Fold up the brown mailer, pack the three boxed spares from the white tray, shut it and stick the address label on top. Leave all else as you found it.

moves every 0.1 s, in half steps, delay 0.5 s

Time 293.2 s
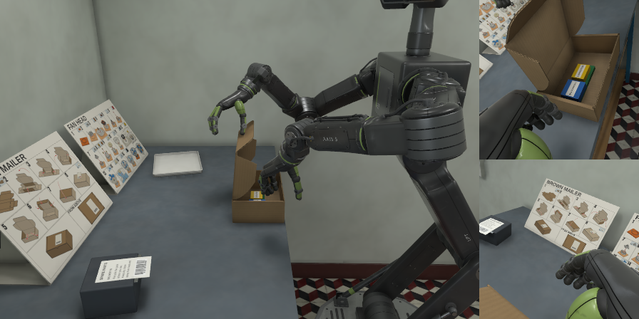C522 R495590537495592461403487481069t515505624i521589626m504589625r488590622l472592608e567594605 L528617477523597512566493426070t515496624i521411625m504410625r488410622l473411609e581551399

R555546497508500509500t498498500 L417508543499516502500e414494555
R550548500502500507500 L414508546499514502500e413498565
R539538501500500494500t498498500 L415506544499514502500e423506566
R525522501498500477500 L417506543499514502500
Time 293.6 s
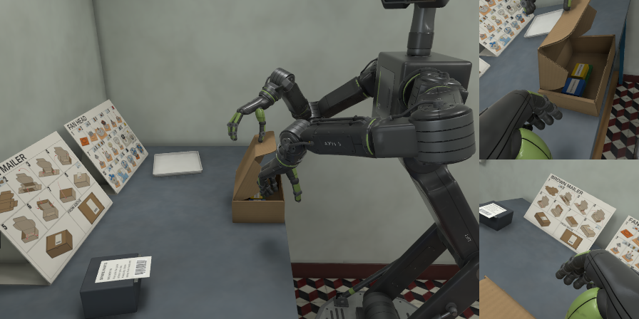C522 R509597536487595473404481481069t516505624i521589626m504589625r488590622l472592608e573600608 L528617477524596512565493424070t515496624i521411625m504410625r488410622l473411609e578551400

R515514500498500470500 L419510544499514502500
R513512499499500468500 L425518545499512502500
R515510500499498468500 L451532548499508502500
R515510500498498470500 L481548553
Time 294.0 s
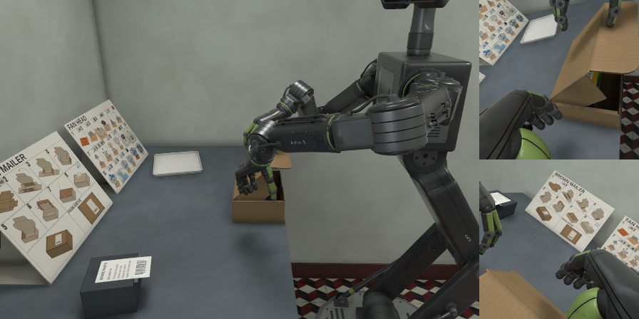C522 R520607535482596477404478481069t515505625i521589626m504589625r488590622l472592608e580606611 L509619485525596509556493418070t515496624i521411625m504410625r488410622l473411609e560551414

R512506501499500481500 L498556551e479528544
R508500502500500492500 L504558551e484528541
L508548544e488526534
Rt501500500 L509534534e490520526
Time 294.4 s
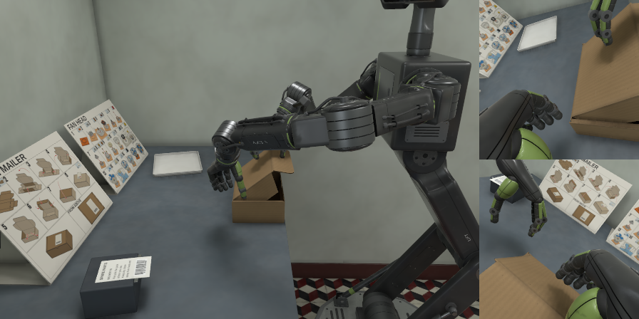C522 R524610535504597476402500481071t514503624i521589626m504589625r488590622l472592608e577605608 L491622494525597506548493412070t515496624i521411625m504410625r488410622l473411609e547557430

L512524524e493512519
R502498501t500501500 L517518521
L513508514
hold
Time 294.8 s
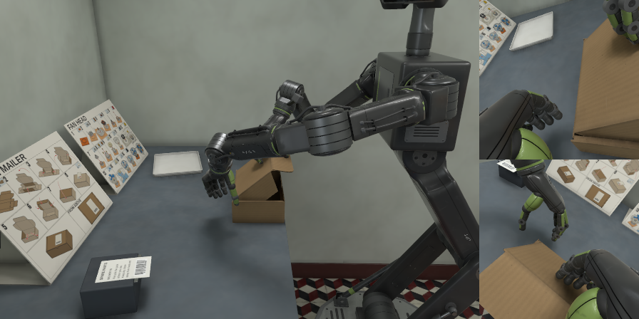C522 R526612535517596476403512481071t514503624i521589626m504589625r488590622l472592608e576604606 L490635506525597505547493412070t515496624i521411625m504410625r488410622l473411609e543563439

Rt501501500 L504498501
hold
L502498501
Rt500501500
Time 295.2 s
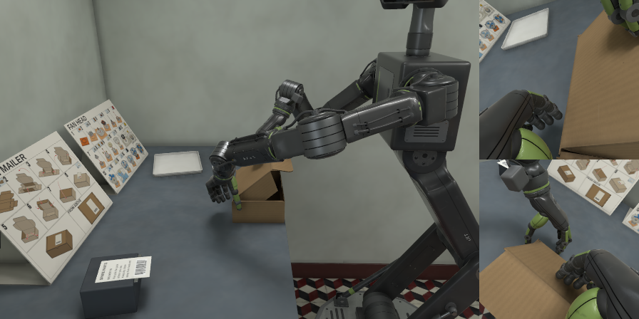C522 R526611535517596476403512481071t515503624i521589626m504589625r488590622l472592608e576604606 L492640511525597505547493412070t515496624i521411625m504410625r488410622l473411609e542564441

hold
R506498500t500502500 L504496501
hold
hold
hold
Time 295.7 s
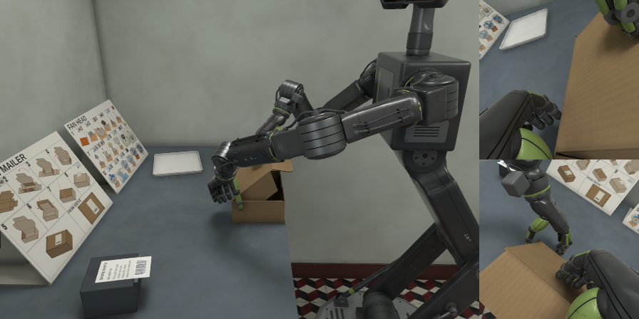C522 R526612535517596476403512481070t515504624i521589626m504589625r488590622l472592608e576604606 L493641511525597505547493412070t515496624i521411625m504410625r488410622l473411609e542564441

R502498499499500502500 L507498498
R505502497500500506500 L509496496
R507510496501500519500 L507496498
R507518498501500532500t501500500
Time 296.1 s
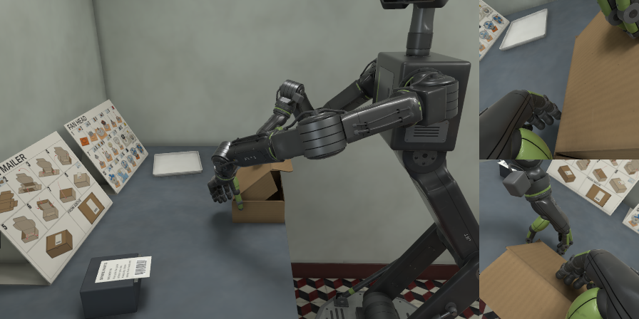C522 R526611535517596476403512481069t515505624i521589626m504589625r488590622l472592608e576605606 L493640511525597505547493412070t515496624i521411625m504410625r488410622l473411609e542564441

R504522501501500534500
R499524502501500534500
R494524500501500527500e534516520
R487526501500500521500e525512515
R483524501501500513500t499503500e517508507
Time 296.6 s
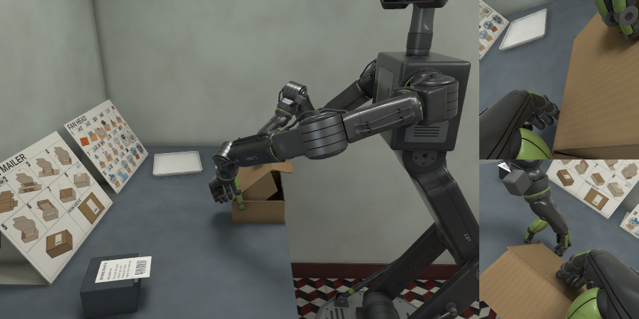C522 R527613534507597477402503481070t515504624i521589626m504589625r488590622l472592608e580607608 L494640511524597505547493412070t515496624i521411625m504410625r488410622l473411609e543564440

R480522503500502506500t499504500e510506503
R487512502t498505500
R496504501499500502500t499506501
Rt499507501
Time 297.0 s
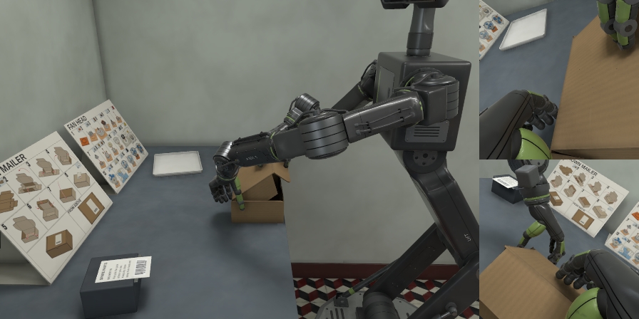C522 R525618534486596478404481480072t516502624i521589626m504589625r488590622l472592608e587611612 L494640511524597505547493412070t515496624i521411625m504410625r488410622l473411609e543564440

hold
Rt499508500
Li502501500
Rt499508500
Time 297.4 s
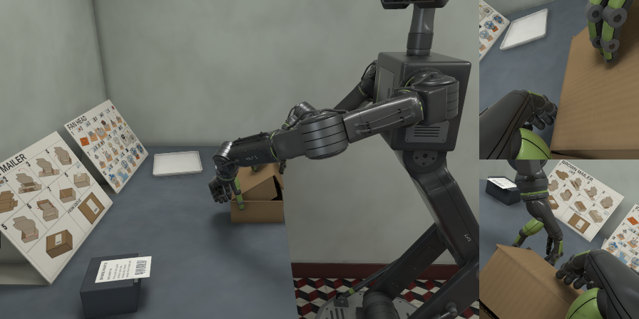C522 R522622535482596478404478481073t516501624i521589626m504589625r488590622l472592608e588612613 L494640511524597505547493412070t515496624i520410625m504410625r488410622l473411609e543564440

Li502501501
hold
hold
R498504501498500506500
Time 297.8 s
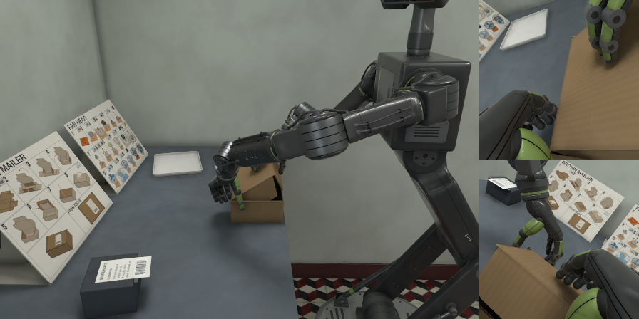C522 R522622535482596478404478481071t515503624i521589626m504589625r488590622l472592608e588612613 L494640511524597505547493412071t515496624i520410625m504410625r488410622l473411609e543564440

R496510501499498512500
R499516502500498515500t499506501 L506500502500502500500
R504518501502500515500
R504518501500500515500t499506501 Li502501500
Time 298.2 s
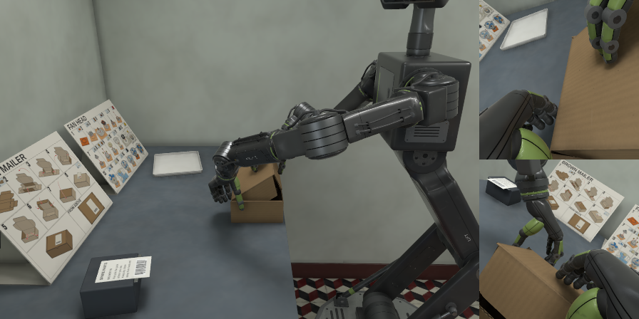C522 R522622535482596478404478481070t515504624i521589626m504589625r488590622l472592608e588612613 L493640510524597506548493412070t515496624i521410626m504410625r488410622l473410609e543564440

R504516501499500510500
R504516501499500502500
R504514501500500494500
R502508501500500494500t500504500 Li501501499
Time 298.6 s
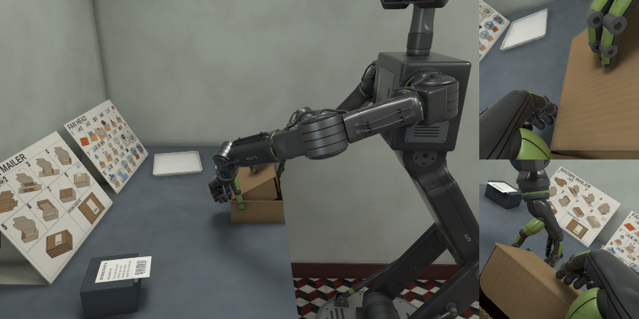C522 R521625535474594478407469480069t515505624i521589626m504589625r488590622l472592608e592614614 L493640510524597506547493412070t515496624i521410626m504410625r488410622l473410609e543564440

hold
Ri500498500r500495500l500495501
Rt500507500i500497500m500498500
R502502501501500496500t500505500i500498500r500497500l500497500
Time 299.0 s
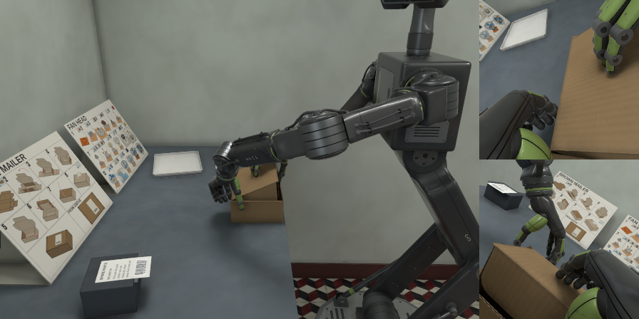C522 R522628535472593478408468479069t514506625i521590626m504590625r488590622l472592608e595615614 L493640510524597506547493412071t515496624i521410626m504410625r488410622l473410609e543564440

R504504499506502487500t500502500i500499500m500499500r500502500l500503499 Li502502501
R505506497510504478500t500499500i500502500m500501500r500504500l500506499
R506510500510504474500t500497500i500504500m500503500r500506500l500506499
R506514500504500472500t500495500i500506500m500505500r500507500l500505498 L504498501
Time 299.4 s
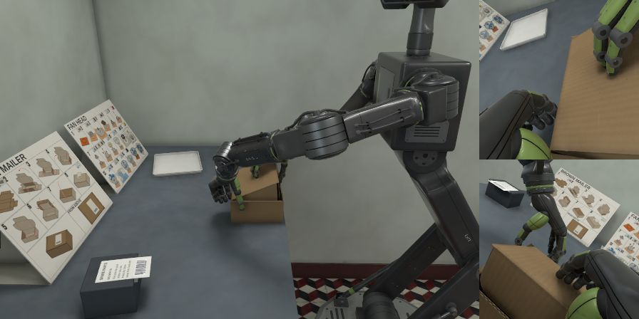C522 R522629535473594478407468479070t515504625i521589625m504590625r488587622l472588609e595615614 L494640510524597506547493412071t515496624i521410625m504410625r488410622l473410609e543564440

R504516501500500477500t500492500i500508500m500509501r500509500l500508496
R504518501499500487500m500508501l500506497 Li500501500
R504520501500500492500m499508501
R504520501500500492500
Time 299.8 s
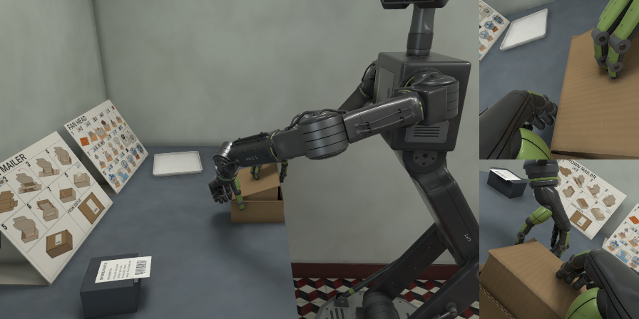C522 R523630534485597483404481480074t515503625i521591625m505592625r488591622l472593608e590614611 L494640510524597506547493412070t515496624i522411625m504410625r488410622l473410609e543564440

R502514501 Li499500500
hold
Rm499502501
hold
